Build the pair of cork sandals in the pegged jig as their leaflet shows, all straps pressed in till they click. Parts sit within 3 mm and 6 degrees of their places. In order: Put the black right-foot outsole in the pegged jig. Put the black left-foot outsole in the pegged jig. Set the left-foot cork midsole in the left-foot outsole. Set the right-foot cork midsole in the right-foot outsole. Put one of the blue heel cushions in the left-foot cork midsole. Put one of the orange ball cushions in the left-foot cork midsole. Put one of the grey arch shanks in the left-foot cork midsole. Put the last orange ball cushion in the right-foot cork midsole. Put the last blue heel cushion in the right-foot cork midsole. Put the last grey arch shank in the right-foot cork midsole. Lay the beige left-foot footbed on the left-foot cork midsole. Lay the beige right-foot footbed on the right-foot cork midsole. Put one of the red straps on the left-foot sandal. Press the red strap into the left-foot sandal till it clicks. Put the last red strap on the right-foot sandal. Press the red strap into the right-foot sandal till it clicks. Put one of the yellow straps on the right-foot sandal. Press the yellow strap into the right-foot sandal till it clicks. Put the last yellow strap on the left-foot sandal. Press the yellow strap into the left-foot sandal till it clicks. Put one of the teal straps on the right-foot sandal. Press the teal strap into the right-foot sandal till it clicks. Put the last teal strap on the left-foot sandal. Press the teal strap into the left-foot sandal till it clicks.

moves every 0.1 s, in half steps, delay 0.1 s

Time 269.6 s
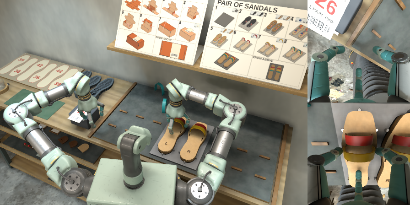C541 R521752499501600500557499418086t500447647i546528647m460523646e577696457 L419737499508599507576490564077t500547646i540477647m460477647e360688452

hold
Rm498501500
Rm499501500
hold
R501496498
hold
R501488498
R501476498
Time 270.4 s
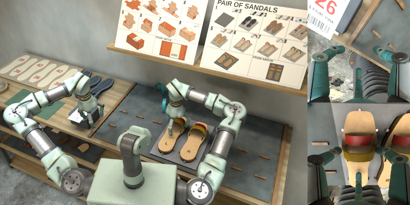C541 R521752499501600499557499418093t500445647i547527647m453527647e577696457 L419737499508599507576490564077t500547646i540477647m460477647e360688452

R498460499
R489448502
R474448508
R457456515
R449472519
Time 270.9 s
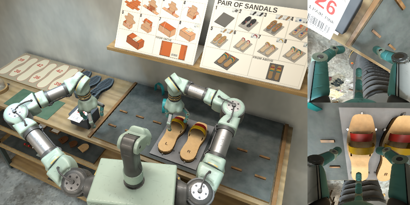C541 R519744500501600499557499418093t500445647i547527647m453527647e575691457 L420737499508599507576490564077t500547646i540477647m460477647e360688452

R452486518501500503500
R465500511
R482510504
R496518501
R501524498
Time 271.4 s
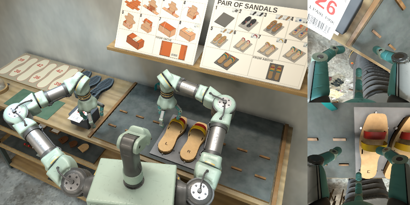C541 R510742503500600500557500418093t500445647i547527647m453527647e567690461 L419737499508599507576490564077t500547646i540477647m460477647e361688452

R503526499
R501534498i499500500
R503536499
hold
R505522497i496498503
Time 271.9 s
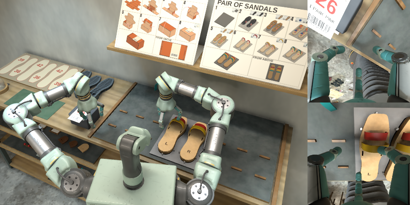C541 R510745503503600501557499418096t500445647i551529644m453527647e566691461 L419737499508599507576490564077t500547646i540477647m460477647e361688452

R505506497i495498503
R505490497i494497504
R503478497
R501470496
R499466496
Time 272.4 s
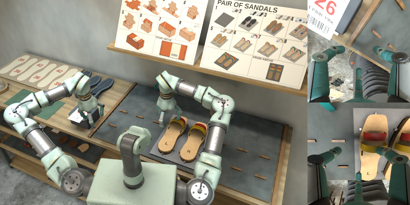C541 R511743504502600500557499418093t500445647i546527647m453527647e566690461 L420738499508600506576490564077t500547646i540477647m460477647e361688452

R501470496i501500500
Ri502501499
hold
Ri502501499
hold
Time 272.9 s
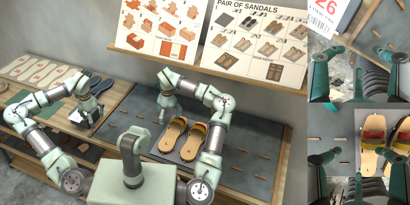C541 R511739503500600500557500418093t500445647i546527647m453527647e566688460 L419737499508599507576490564077t500547646i540477647m460477647e360688452

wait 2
B500500495
B500500486
B500500474
B500501463
B500501452
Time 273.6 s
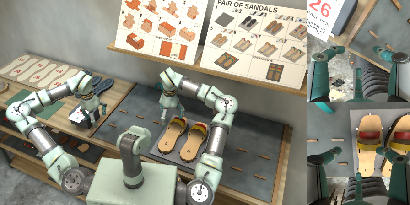C541 R515739502500600500554500416094t500445647i547528647m453527647e569688457 L423737501508599506578490561077t500547646i540477647m460477647e363688456

B500501443
B500501435
B500501428
B500501422
B500501418
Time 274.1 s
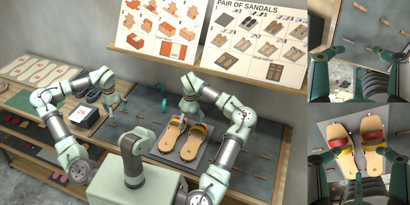C541 R539739492500600500536500407094t500445647i548528647m453527647e583688437 L449737510509599504589490544077t500547646i540477647m460477647e381688477

B500501415
B500501413
B499501413
B499502415
B500501418
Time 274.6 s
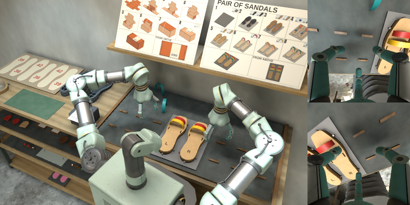C541 R569739470500600500507500400094t500445647i548528647m453527647e595688404 L489737512510599502598490516077t500547646i540477647m460477647e414688501

B500501423
B500501429
B500501436
B500501444
B500501453
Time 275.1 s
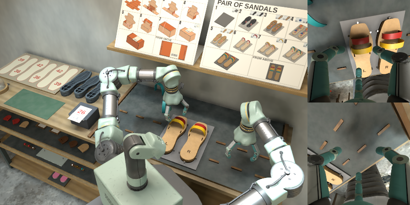C541 R590739443500600500481500402094t500445647i548528647m453527647e598688373 L523737505510600499599490490077t500547646i540477647m460477647e447688514

B500501464
B500500475
B500500486
hold
hold
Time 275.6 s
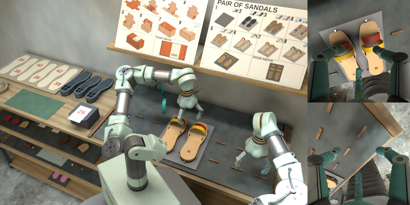C541 R596739430500600500470500405094t500445647i548528647m453527647e596688359 L537737499510599498597490479077t500547646i540477647m460477647e463688517

hold
B500500500
hold
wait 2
L496498505502488501500t500504500i504498500m496498500
L496500513503476499500t500505500i505497500m495497500
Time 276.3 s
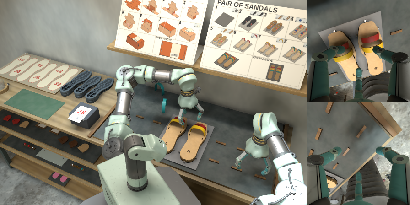C541 R596739429500600500470500405094t500445647i548528647m453527647e596688359 L537737499510599498597490479077t500547646i540477647m460477647e464688517

L492500523505460497500t500505500m495497500
L490502530506450496500
L487502540506436496500
L486502548506426494500
L484504554508416490500
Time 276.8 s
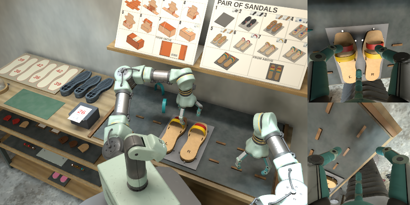C541 R596739430500600500470500405094t500445647i548528647m453527647e596688359 L536738504511599503599488505088t500552646i545474647m455474647e461689517

L483506556508412488500
L481512557508410484500
L481518557506410483500
L476528557504410482500
L474536559504408482500
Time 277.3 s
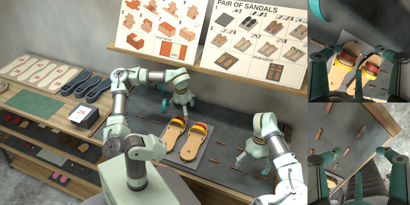C541 R596739430500600500470500405094t500445647i548528647m453527647e596688359 L533740517514598516576479562088t500552646i545474647m455474647e456693518

L470546564499408485500
L469554566495408490500
L471554568486412497500
L474548565482416504500e518514504
L477532556477424511500
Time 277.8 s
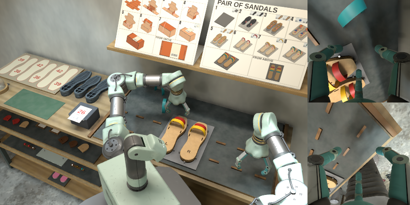C541 R596739430500600500470500405094t500445647i548528647m453527647e596688359 L527751531510597522520476595088t500552646i545474647m455474647e451701520

L479516544478434516500
L478502535479448518500
L476494528482458515500
L473492523485470512500
L474490514491480508500
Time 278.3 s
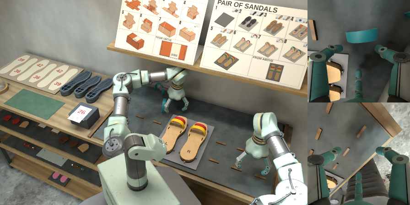C541 R596739430500600500470500405094t500445647i548528647m453527647e596688359 L522755541492599507477491597088t500552646i545474647m455474647e458700520

L480492508494490504500
hold
hold
hold
hold
hold
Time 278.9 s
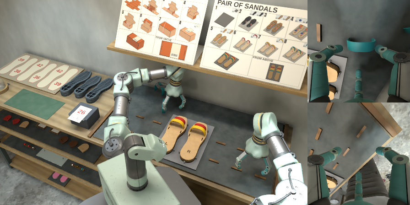C541 R596739430500600500470500405094t500445647i548528647m453527647e596688359 L518754543488599502468495595088t500552646i545474647m455474647e458700520

hold
L494502504502502501500
L489506509
L484510511502502501500
L481508506
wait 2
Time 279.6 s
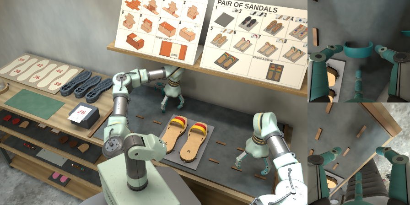C541 R596739430500600500470500405094t500445647i548528647m453527647e596688359 L516756545488599503469494595088t500552646i545474647m455474647e457701520

L497498497
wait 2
Lt500491500i493504500m507504500
Lt500497500i497501500m503502500
Lt500495500i493504500m507504500
Lt500495500
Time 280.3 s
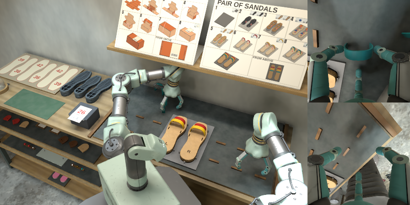C541 R596739430500600500470500405094t500445647i548528647m453527647e596688359 L515757545488599503469494595079t500547647i542476647m458476647e456701520

Lt500495500m504502500
Lt500499500
Lt500497499i494505499m505503499
hold
Lt500494499i493505499m505503499
